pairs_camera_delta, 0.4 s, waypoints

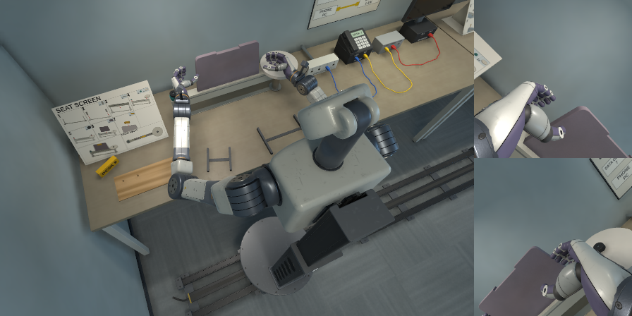R 142 -452 1272, -98 -16 15, 21 -87 45, 58, tips 15 11 124, 21 84 125, 4 83 125, -12 84 122, -27 86 110. L -213 -385 1231, 53 -71 47, 85 48 -23, 58, tips 15 -11 124, 21 -84 125, 4 -84 125, -13 -84 121, -27 -86 110. Base. Camera 1962, 1 -49 -87

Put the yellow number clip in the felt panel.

R: position x=-6 y=+2 z=-2 rotation rx=+0.1 ry=+0.3 rz=-0.1 grip=+1 thumb thumb_x=+0 thumb_y=+0 thumb_z=+0 index index_x=+0 index_y=+0 index_z=+0 middle middle_x=+0 middle_y=+0 middle_z=+0 ring ring_x=+0 ring_y=+0 ring_z=+0 little little_x=+0 little_y=+0 little_z=+0 | L: position x=-6 y=+3 z=+0 rotation rx=+0.1 ry=+0.3 rz=-0.2 grip=-1 thumb thumb_x=+0 thumb_y=+0 thumb_z=+0 index index_x=+0 index_y=+1 index_z=+0 middle middle_x=+0 middle_y=+0 middle_z=+0 ring ring_x=+0 ring_y=-1 ring_z=+0 little little_x=+0 little_y=-1 little_z=+0 | base forward=+0 left=+91 turn_left=+0.0
